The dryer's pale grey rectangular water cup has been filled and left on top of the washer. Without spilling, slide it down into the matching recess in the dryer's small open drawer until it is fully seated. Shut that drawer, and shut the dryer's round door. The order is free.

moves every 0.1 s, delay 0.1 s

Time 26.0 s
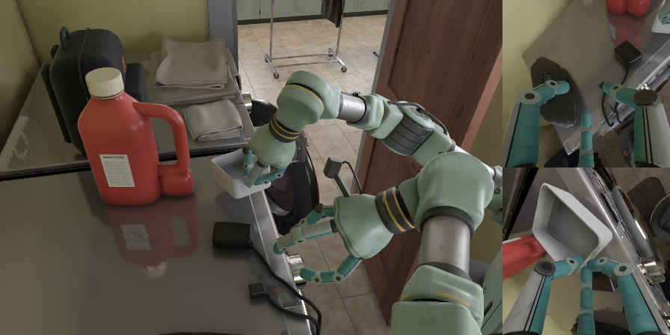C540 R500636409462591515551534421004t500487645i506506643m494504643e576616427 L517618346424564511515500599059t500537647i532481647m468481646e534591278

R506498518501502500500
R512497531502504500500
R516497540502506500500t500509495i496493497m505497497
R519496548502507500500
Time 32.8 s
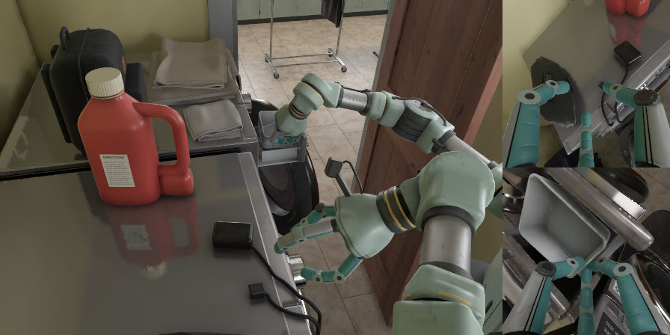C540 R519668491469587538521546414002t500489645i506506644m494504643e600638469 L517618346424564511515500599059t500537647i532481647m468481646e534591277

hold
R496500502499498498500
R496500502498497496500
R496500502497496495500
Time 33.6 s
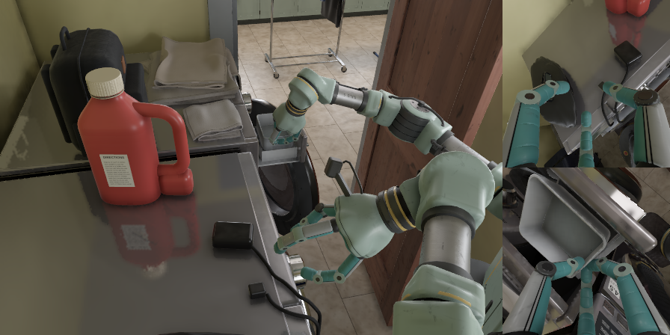C540 R518669491474592530528537412002t500489645i506506644m494504643e596636466 L517618346424564511515500599059t500537647i532481647m468481646e534591277

R496508504
R496510503498500499500
R496511502
R496509502
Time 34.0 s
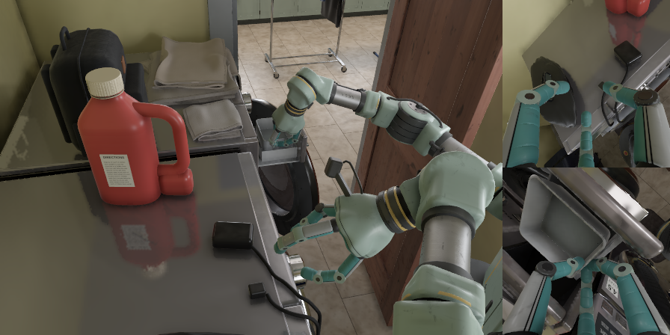C540 R518672491475593527529534411002t500488645i506506644m494504643e596638466 L517618346424564511515500599059t500537647i532481647m468481646e534591277

R497508503
hold
hold
hold
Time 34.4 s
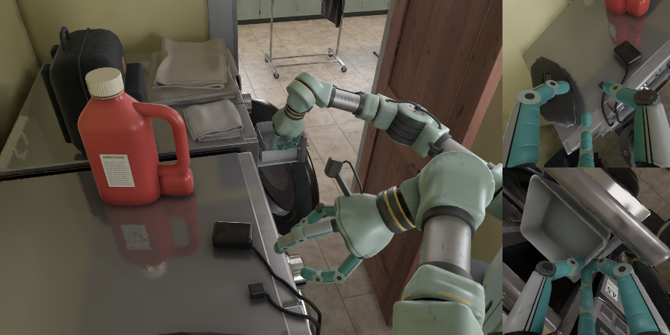C540 R519674491475593528529534411002t500488645i506506644m494504643e596639467 L517618346424564511515500599059t500537647i532481647m468481646e534591277

hold
hold
R496501503499500500500t500505498i497497498m503498498
Rt500501500i500499500m501500500
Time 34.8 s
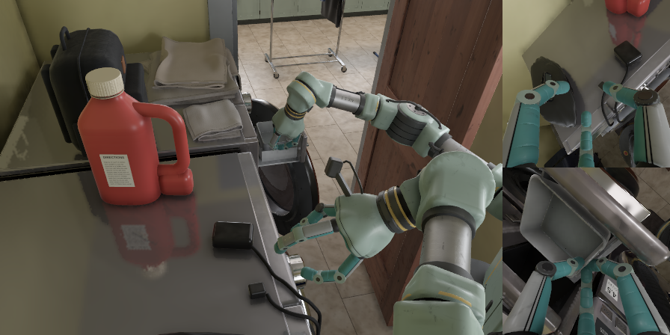C540 R519674491475593527529534411002t500488645i506506644m494504643e596639467 L517618346424564511515500599059t500537647i532481647m468481646e534591277

Rt500499500i501501500m499501500
R496500502t500498499i502501500m498501500
Ri502501500
Rt500499500i503501500m497501500
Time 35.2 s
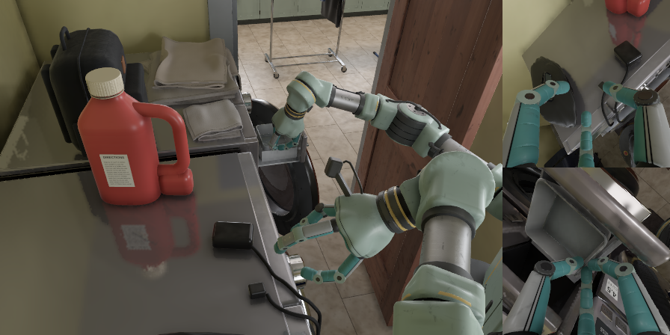C540 R519674491475593527529534410007t500486645i508508644m492505644e596639466 L517618346424564511515500599059t500537647i532481647m468481646e534591277

R496497502t500498501i505501502m495503502
R496490503t500497501i506501502m494503502
R495479503t500497501i505501502m495503502
R495467503t500497501i504501501
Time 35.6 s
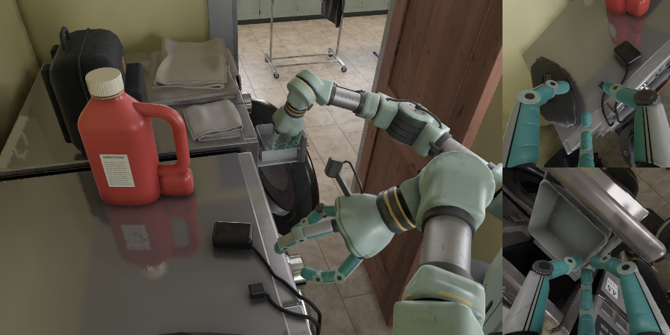C540 R519670491475593527529534410016t500483646i513509646m486508645e595637465 L517618346424564511515500599059t500537647i532481647m468481646e534591277

R503460507501498503500t500499501i502500501
R517457514502494508500m499500501
R535465525504489514500t500502500i499499500m501499500
R551477536505486520500t500505498i494496497m506497498
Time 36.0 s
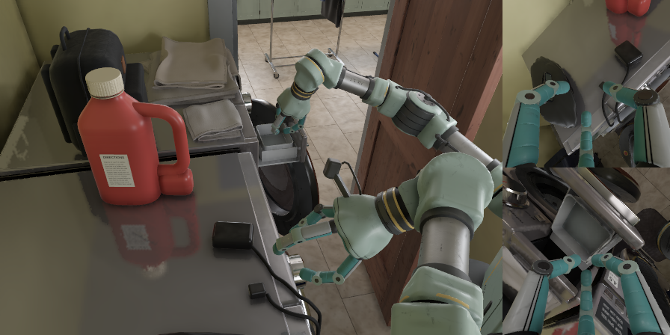C540 R526654496462588528533541415018t500483647i515508646m485508646e605631471 L517618345424564511515500599059t500537647i532481647m468481646e534591277

R561494542504484524500t500505500i496498500m504498500
R565509544503484527500t500502499i498499499m502499499
R553525538503484527500t500504498i495497498m505497498
R531540529504485525500t500500501i501500500m499500500
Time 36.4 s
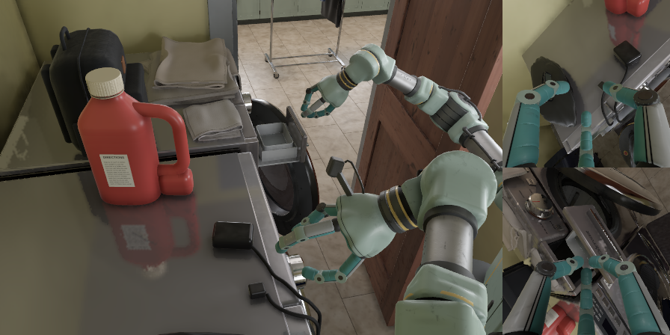C540 R546656510434572522533554422008t500487645i511506645m490506645e641648487 L518618346424564511515500599059t500537647i532481647m468481646e534591277

R508543518505488521500t500503500i497498499m503498499
R494536509504492516500t500505498i494497497m506496497
R490523504503496510500t500499500i502501501m498501501
R493512502501498505500t500502500i499500500m501500500
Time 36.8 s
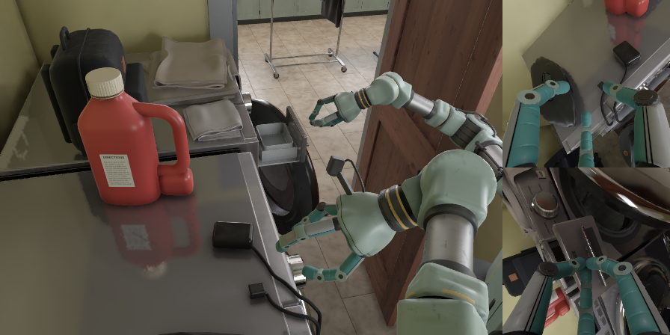C540 R547669514418554516529565429002t500490645i508504644m493504644e654663488 L517618346424564511515500599059t500537647i532481647m468481646e533592277

Rt500498502i502502503m497502503
Rt500501500i499500500m501499500
Rt500498501i501501502m498501502
hold
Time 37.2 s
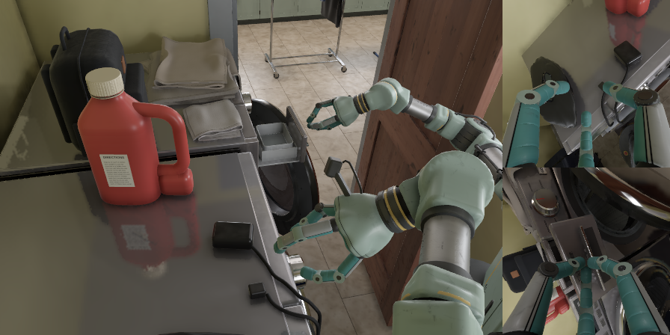C540 R547669514416553515528565430005t500490646i509505646m491505646e655664488 L517618346424564511515500599059t500537647i532481647m468481646e534591277

R493501501m499501501
R485502499
R479501497
R478501497
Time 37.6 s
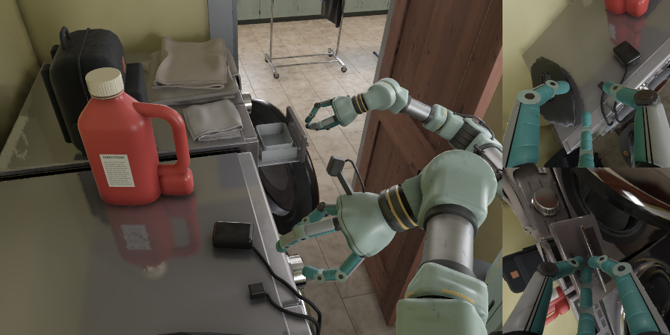C540 R544670513416553515528565430007t500489646i510506647m490506647e651664488 L518618346424564511515500599059t500537647i532481647m468481646e534591277

R479501498
R481501499
R477501497
R471501496m497500501
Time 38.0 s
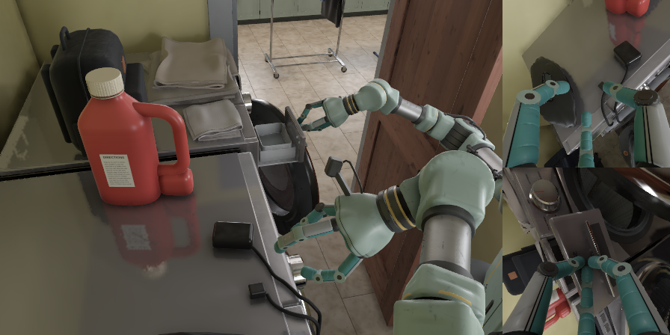C540 R537669512417553515528565429006t500489646i510506647m492506645e645664487 L518618346424564511515500599059t500537647i532481647m468481646e534591278

R463501495
R458501494m496500502
R455501493
R454501493m495499502
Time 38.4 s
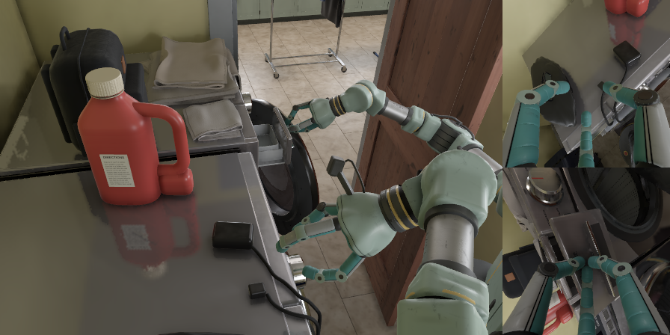C540 R525669510417553515528565430006t500489646i510506647m492506646e633664485 L518618346424564511515500599059t500537647i532481647m468481646e534592277

R456501494m494499502
R460501495
R466501496
R472501497m494500503
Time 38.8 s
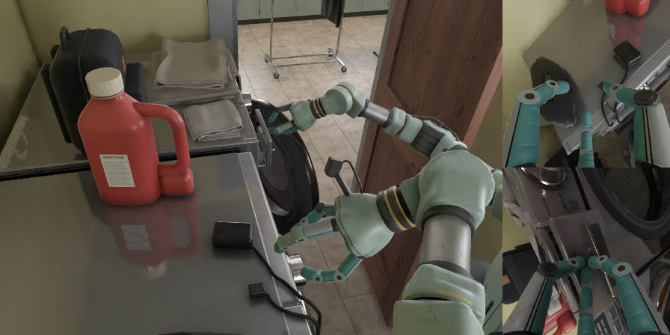C540 R511670507417553515529565429006t500489646i510506647m491505646e620662482 L517618346424564511515500599059t500537647i532481647m468481646e534591278

R477501498
R481500499m493500503
R484500499
R487500500m494501502
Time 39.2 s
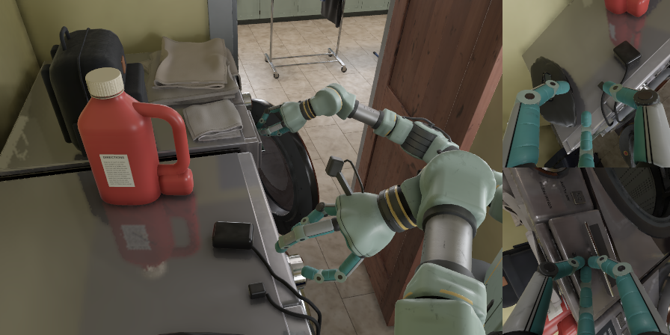C540 R506670506417553515528565429007t500489646i510506647m490505647e614662479 L518618346424564511515500599059t500537647i532481647m468481646e534591277

R489500500
R491500501
R491500501
R492500501
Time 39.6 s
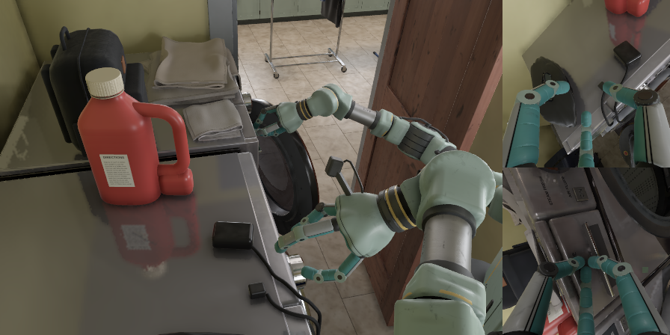C540 R504670505417553516528565429007t500489646i510506647m490506647e612661478 L518618346424564511515500599059t500537647i532481647m468481646e534591277

R491501501
R490501500m493500502
R490501501
R490501501
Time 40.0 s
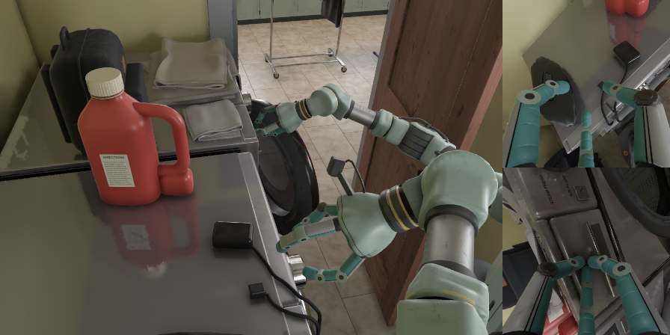C540 R503669505417553515528565429006t500489646i510506647m492506646e611661478 L518618346424564511515500599059t500537647i532481647m468481646e534591278

Rm491500503
Rm490499503
hold
Rm489499504
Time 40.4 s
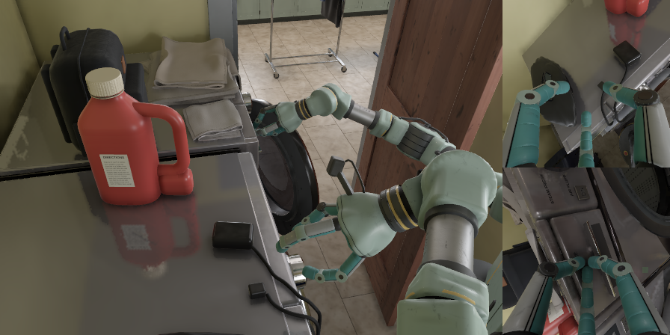C540 R503669505417553515528565429006t500489646i510506647m492507645e611661477 L518618346424564511515500599059t500537647i532481647m468481646e534591278

R498502502
R508502504t500499501m488498504
R524502510502499499500t500498501i501500500m487499504
R541501518504497499500t500499500
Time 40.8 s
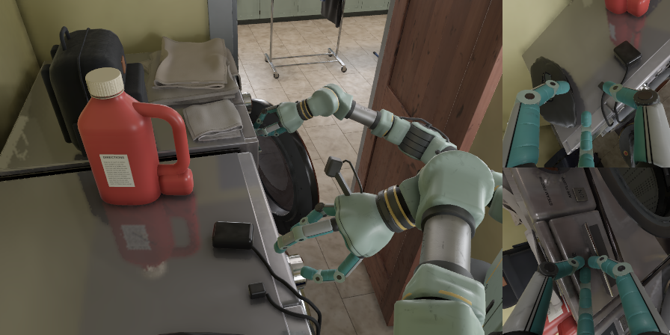C540 R506670506417553515529566430012t500488647i510506647m483505649e615662480 L517618346424564511515500599059t500537647i532481647m468481646e534591277

R555502530508495498500t500497500i503502500m500503499
R561503540512492497500m506502498
R562504546515491496500t500496500i504502500m504503498
R560505548516492496500
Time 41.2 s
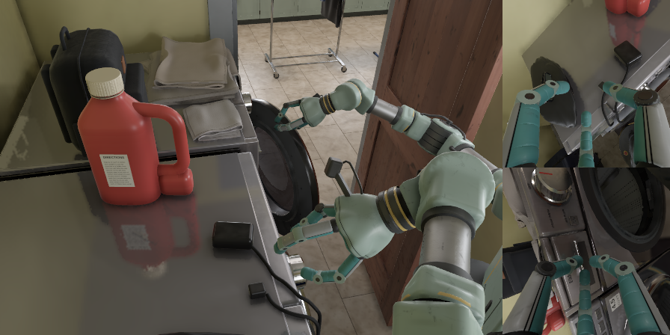C540 R532670521417554517537575445017t500484647i513508647m485508647e634662486 L518618346424564511515500599059t500537647i532481647m468481646e534591277

R558508547515494495500t500495500i505502500m498502499
R557511546514495494500
R555519544514496494500t500495500i505503500m496503500
R553529540514497493500
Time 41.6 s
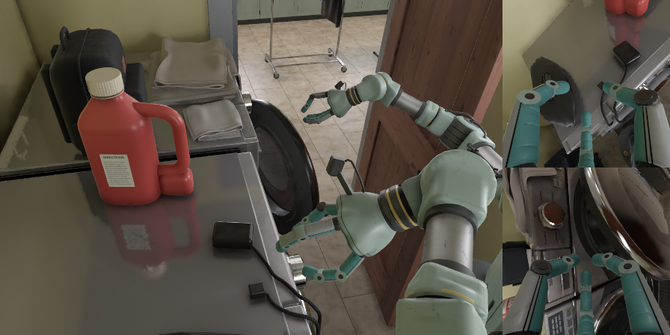C540 R551674535419555521545580460025t500479647i518510647m482510647e650662488 L517618346424564511515500599059t500537647i532481647m468481646e534591277

R544544533514497492500t500494500i505503500m495503500
R530558524514497492500
R512570514514496493500
R495576505514495494500
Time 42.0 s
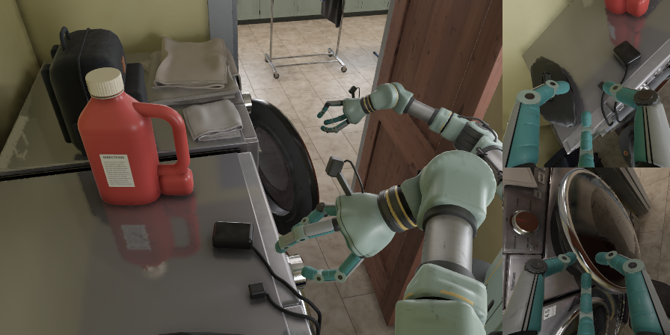C540 R564694545424558528553581477035t500474647i522513647m478513647e659669487 L518618346424564511515500599059t500537647i532481647m468481646e534591277

R482572498513495496500
R473562492512496498500
R470544489509498499500
R470525487
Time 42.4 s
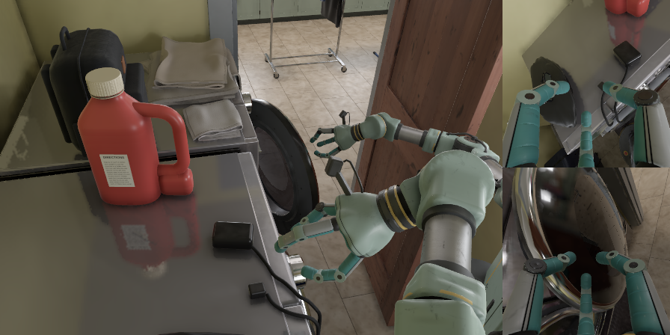C540 R557717542424556533557582492036t500473647i523513647m478513647e654680485 L517618346424564511515500599059t500537647i532481647m468481646e534592277

R470511486502500500500
R468504483
R464503480t500499500
R459502478
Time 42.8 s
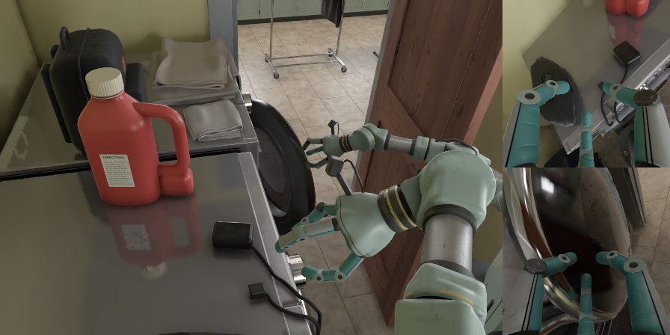C540 R546719535424556534557582494036t500474647i523513647m478513647e648682484 L518618346424564511515500599059t500537647i532481647m468481646e534591277

R457502479
R456502479
R456502481
R457502484
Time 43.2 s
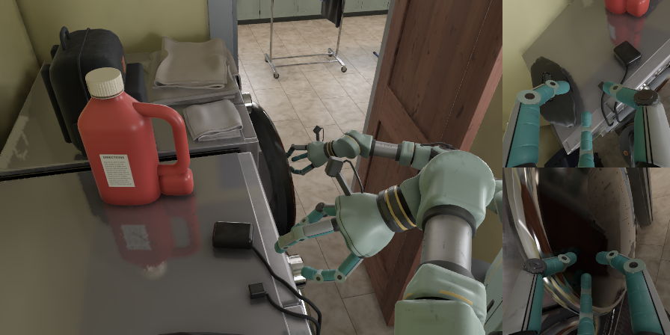C540 R531719526424556533557582494036t500475646i523513647m478513647e636684482 L517618346424564511515500599059t500537647i532481647m468481646e534591277

R460502487t500498501
R466502490
R472502493
R477502496t500499500
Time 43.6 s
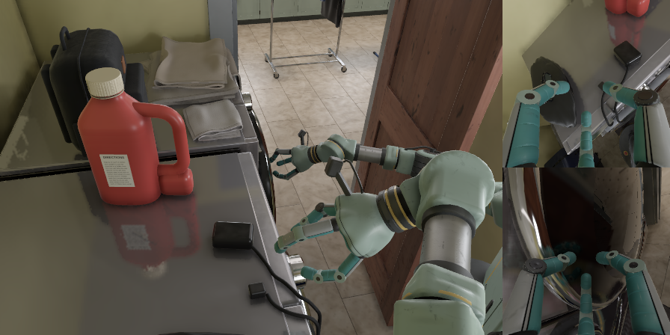C540 R518719521424556534557582494037t500473647i523513647m478513647e625685478 L517618346424564511515500599059t500537647i532481647m468481646e534591277

R484503498t500501500
R490502501
hold
Rt500499500
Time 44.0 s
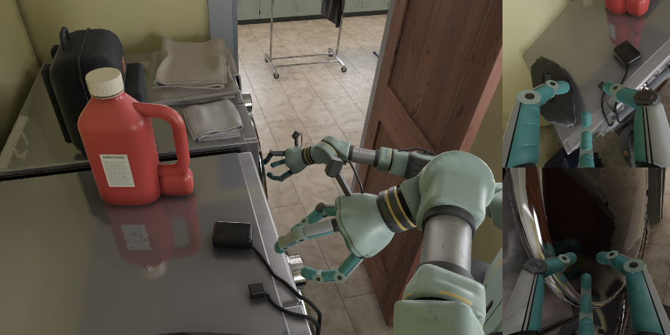C540 R516719520424556534557582494035t500475647i523513647m478513647e622685477 L518618346424564511515500599059t500537647i532481647m468481646e534591277

hold
hold
Rt500498500
hold
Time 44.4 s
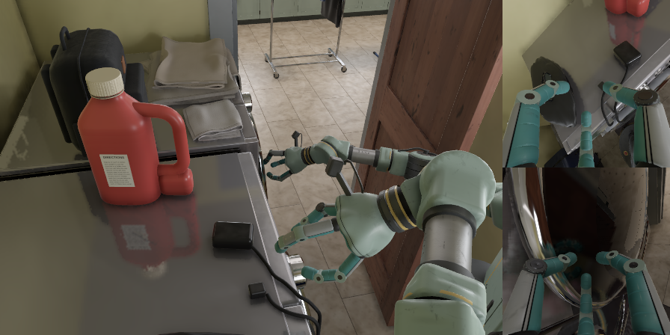C540 R515719520424556534557582494035t500475646i523513647m478513647e622685477 L517618346424564511515500599059t500537647i532481647m468481646e534591277

R497503501
hold
Rt500497501
hold
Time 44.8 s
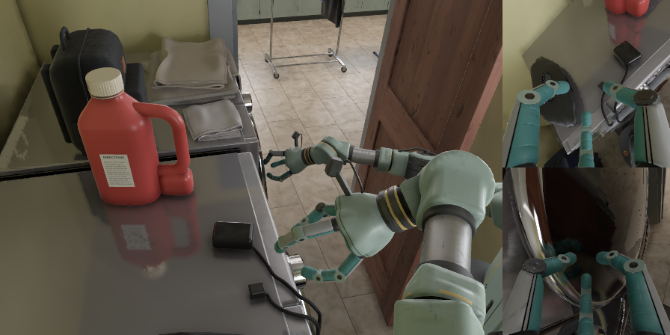C540 R516719520424556534557582494036t500474646i523513647m478513647e622685477 L517618346424564511515500599059t500537647i532481647m468481646e534591277

hold
R506502504t500491501i505503500m495503500
R517502506t500492501i504502500m496502500
R531502509t500486500i510506500m490506500
